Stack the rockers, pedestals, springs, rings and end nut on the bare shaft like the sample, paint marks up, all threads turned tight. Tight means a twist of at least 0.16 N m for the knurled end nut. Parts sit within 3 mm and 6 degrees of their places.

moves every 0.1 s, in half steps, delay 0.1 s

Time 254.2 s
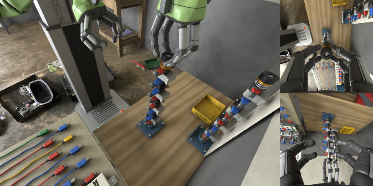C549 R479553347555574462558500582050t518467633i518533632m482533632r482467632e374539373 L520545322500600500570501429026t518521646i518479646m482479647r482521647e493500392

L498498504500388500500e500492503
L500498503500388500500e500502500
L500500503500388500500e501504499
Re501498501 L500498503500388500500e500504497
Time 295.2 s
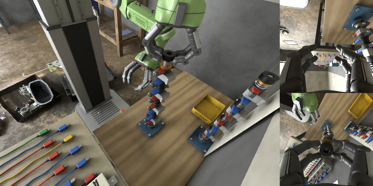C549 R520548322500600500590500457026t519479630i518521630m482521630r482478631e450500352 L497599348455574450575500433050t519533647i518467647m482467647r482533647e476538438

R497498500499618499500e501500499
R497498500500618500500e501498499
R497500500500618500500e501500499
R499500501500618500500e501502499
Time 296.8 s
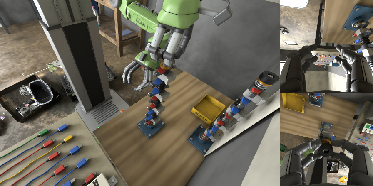C549 R520548322499600500446499416019t519483630i518518630m482517630r482482631e450499352 L497599348455574450575500433050t519533647i518467647m482467647r482533647e476538438

R497500500500432500500t500502500
R499498501500406500500t500498500i500499500m500499500r500501500
R499498501500392500500t500501499i500496498m500496498r500505497
R499500501501386499500t500504497i500492495m500491495r500509494
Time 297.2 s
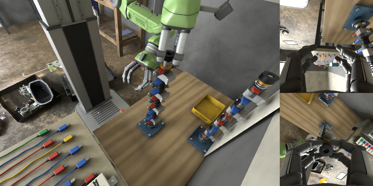C549 R520548322499600500488499401014t519485630i518514631m482514631r482485631e451501352 L497599348455574450575500433050t519533647i518467647m482467647r482533647e476538438

R497498500501384499500t500507496i500488493m500488493r500512493
R499498501500382500500m500489494
R497498503500382500500t500508497i500487494m500488494r500512494
R497496503500382500500i500489494e501506499
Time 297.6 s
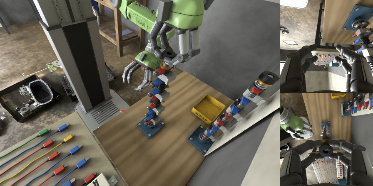C549 R520548322500600500565500424012t519485629i518513630m482512630r482487630e451505352 L497599348455574450575500433050t519533647i518467647m482467647r482533647e476538438

R496496501500384500500e501498499
R496498501500384500500t499507497e501496499
R496498501500382500500t499505497i500491495m500490495r500509495
R496498501500382500500t500504498i500492496m500491496r500507496e503502497
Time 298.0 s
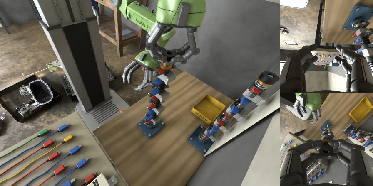C549 R520548322500600500600500498011t519486630i518512630m482513630r482488630e451506352 L497599348455574450575500433050t519533647i518467647m482467647r482533647e476538438

R497498500500382500500t500504498i500494496m500492496r500506496e503500497
R497498500500384500500i500495497m500492497r500505497e503496497
R494498500500384500500t500503499m500493497r500505497e501498499
R496498498500382500500i500495497e501498499
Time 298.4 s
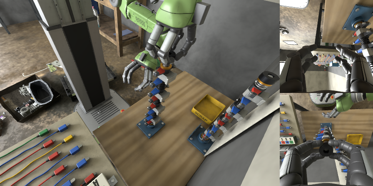C549 R520548322500600500568500573011t519485630i518512630m482513630r482488630e452506351 L497599348455574450575500433050t519533647i518467647m482467647r482533647e476538438

R496498498500382500500m500494498e501500499
R496498498499382499500t500502499i500496498r500504498e500496500 Le501504499
R496498498500384500500
R496498498500382500500m500495498e504502499
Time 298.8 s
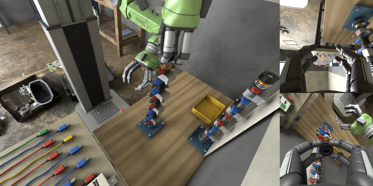C549 R520548322500600500490500600011t519485630i518513631m482513630r482488630e452506351 L497599348455574450575500433050t519533647i518467647m482467647r482533647e476538438

R496498498500382500500r500504498e503500500
R496498498499382499500r500503498e500496500 Le501500499
R496498498499384499500i500496498e501498499
R496498498500384500500
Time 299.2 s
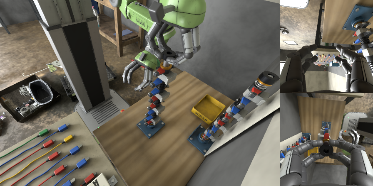C549 R520548322500600500419499559011t519485630i518513631m482513630r482488631e452506351 L497599348455574450575500433050t519533647i518467647m482467647r482533647e476538438

R499498499500386500500
R499500499500400500500
R499500499500422500500
R499500499500456500500m500495498r500504498
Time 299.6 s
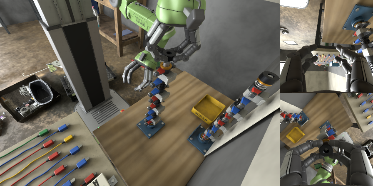C549 R520548322499600500401499484012t519485630i518513631m482513630r482487631e453508351 L497599348455574450575500433050t519533647i518467647m482467647r482533647e476538438

Ri500495497
Rr500505497
Rm500494497
hold
R499498499500504500500t500500499i500498498m500498498r500502498
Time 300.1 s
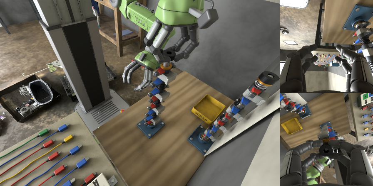C549 R520548322499600500407499464012t519485630i518513631m482513630r482488630e453509351 L497599348455574450575500433050t519533647i518467647m482467647r482533647e476538438

R499498499500514500500t500497501i500504500m500504500r500496500
R499498499500540500500t500494501i500508500m500508500r500492500
R499498499499570499500i500508501m500508501r500491501
R497498500499596499500i500507500m500507500r500492500
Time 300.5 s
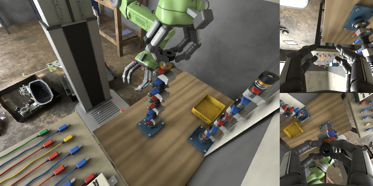C549 R520548322499600500400499490023t519480631i518519631m482519630r482481631e452508351 L497599348455574450575500433050t519533647i518467647m482467647r482533647e476538438

R496498501500610500500i500503500m500503500r500497500
R497498503501616499500m500501500
R497498503500618500500i500499500r500501500
R496500501500618500500
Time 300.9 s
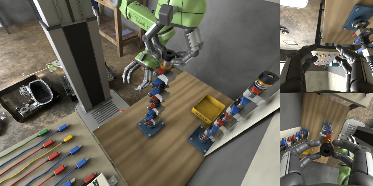C549 R520548322500600500425499566027t519479631i518522631m482522630r482478631e451503352 L497599348455574450575500433050t519533647i518467647m482467647r482533647e476538438

R497498500500618500500
R497500500500618500500e499488499
R499498501500618500500e501500499
R499498501500616500500e501504499
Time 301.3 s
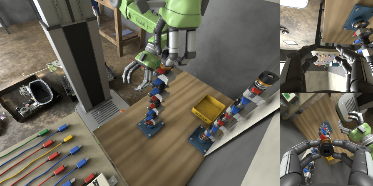C549 R520548322500600500490500599026t519479631i518521630m482522630r482479630e450500352 L497599348455574450575500433050t519533647i518467647m482467647r482533647e476538438

R499498501500618500500e501500499
R499498501500618500500e500500500
R496498501500618500500e500502500
R497498500500618500500e500500500
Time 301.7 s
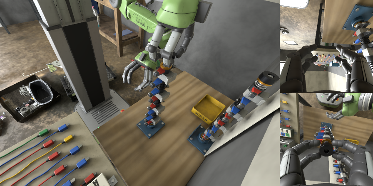C549 R520548322500600500568500574026t519479631i518521630m482522630r482479630e450500352 L497599348455574450575500433050t519533647i518467647m482467647r482533647e476539438

R497500500500618500500e501500499
R499500501500618500500e501502499
R499498501500618500500e500500500
R499498501499618499500e500498500
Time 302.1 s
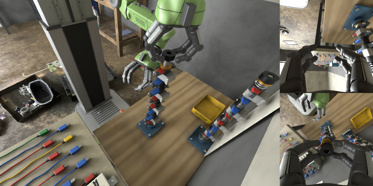C549 R520548322500600500599500487026t519479631i518521630m482522630r482479630e450500352 L497599348455574450575500433050t519533647i518467647m482467647r482533647e476539438

R497498500499618499500e500500500
R496500501500618500500e501502499
R496498501501618499500e501500499
R499498501501618499500e501500499
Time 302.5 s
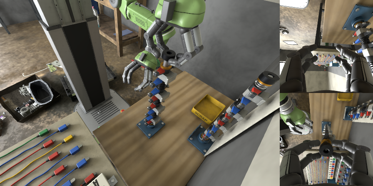C549 R520548322500600500556500417026t519479631i518521630m482522630r482479630e450500352 L497599348455574450575500433050t519533647i518467647m482467647r482533647e476539438

R499498501500618500500e501502499
R497498500500618500500e503500500
R497498500500616500500e501500499
R496498501500600500500
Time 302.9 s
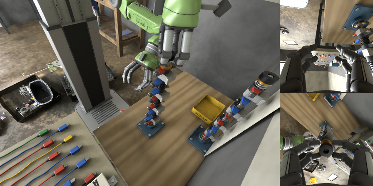C549 R520548322500600500475500403026t519479631i518521630m482522630r482479630e450500352 L497599348455574450575500433050t519533647i518467647m482467647r482533647e476539438

R497500503500578500500
R499498501500544500500
R499498501
hold
